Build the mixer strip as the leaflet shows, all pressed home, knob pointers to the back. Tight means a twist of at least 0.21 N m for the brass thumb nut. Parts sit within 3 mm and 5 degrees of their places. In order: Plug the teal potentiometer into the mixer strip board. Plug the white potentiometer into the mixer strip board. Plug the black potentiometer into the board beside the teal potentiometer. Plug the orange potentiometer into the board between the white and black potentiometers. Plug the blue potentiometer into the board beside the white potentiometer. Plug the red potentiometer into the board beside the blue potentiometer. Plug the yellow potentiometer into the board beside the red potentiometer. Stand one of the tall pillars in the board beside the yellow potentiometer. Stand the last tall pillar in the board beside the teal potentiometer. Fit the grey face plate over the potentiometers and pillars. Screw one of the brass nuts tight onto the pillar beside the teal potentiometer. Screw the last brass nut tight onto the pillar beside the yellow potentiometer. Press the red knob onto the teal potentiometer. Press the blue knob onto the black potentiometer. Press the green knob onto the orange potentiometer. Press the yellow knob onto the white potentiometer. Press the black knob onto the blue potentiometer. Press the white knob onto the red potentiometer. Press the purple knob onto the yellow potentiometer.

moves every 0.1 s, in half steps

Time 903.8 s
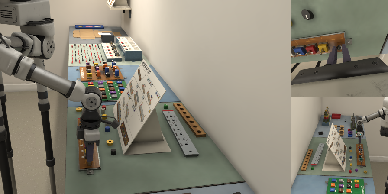C523 R459657481494600498531500405017e381559478

R500500500500500500510
hold
hold
hold
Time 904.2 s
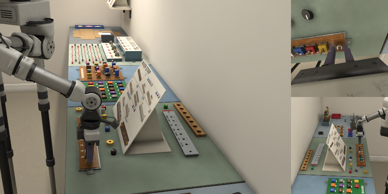C523 R459657481494600498531500405027e381559478

R500496500
R500472500
R502448504
R504438520
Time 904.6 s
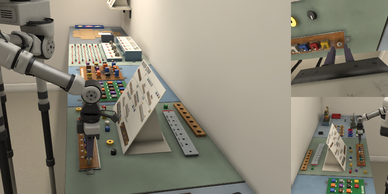C523 R460650481494600498531500405027e380556479

R508444544
R514464579e506498499
R520484608e525518491
R522496620e547514490
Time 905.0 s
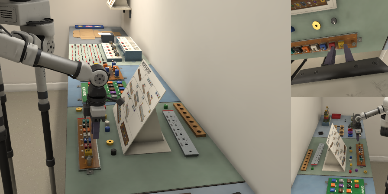C523 R463643500494600498531500405027e382553479

R523500622501500497500e562500496
R524500623e572498497
R522500623
R522500623502500499500
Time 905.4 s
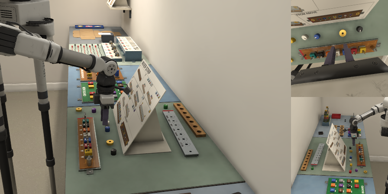C523 R468643527496600498531500405027e398553479

R521500621
R519500622501500497500
R517500623
R510500622501500497500
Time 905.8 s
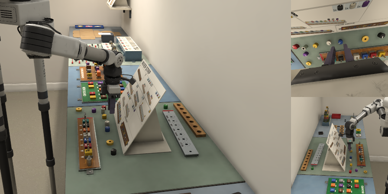C523 R472643554497600498531499405027e421554483

R503500622
R495500624
R488500623504500498500
R481500620503500496500
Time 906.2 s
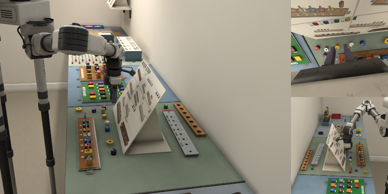C523 R470643581499600500531500405027e446556496

R478500614
R480500600
R483500582
R487502560
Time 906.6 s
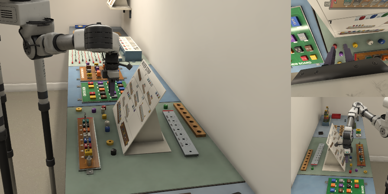C523 R466643601500600500531500405027e464557513

R490502540
R496500518
hold
R500500500
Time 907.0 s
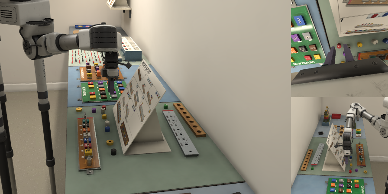C523 R465644605500600500531500405027e468558518

hold
hold
B501498501
B502495501
B503492502
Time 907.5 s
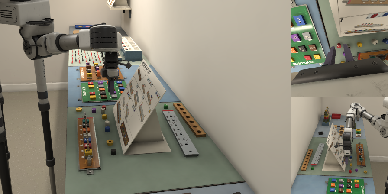C523 R465644604500600500531500405027e468558518

B505488503
B507485505
B508482506
B509479506
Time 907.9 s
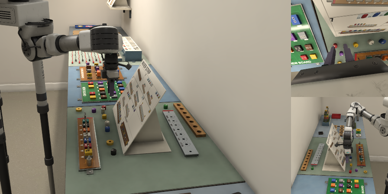C523 R465644599500600500532500405027e469558513

B510476507
B511473508
B512470509
B514468509
